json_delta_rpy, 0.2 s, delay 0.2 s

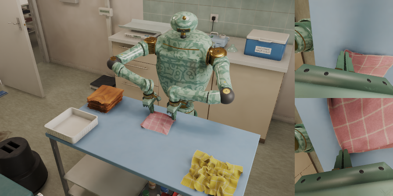R 371 -73 26, -13 10 -99, 99 1 -13, 2. L 369 84 25, -13 -5 -99, 99 -5 -13, 3. Base. Camera 1613 611 1001, -74 -43 -52, -49 87 -2

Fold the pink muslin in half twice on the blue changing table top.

{"right": {"grip": 0.01}, "left": {"grip": 0.01}}
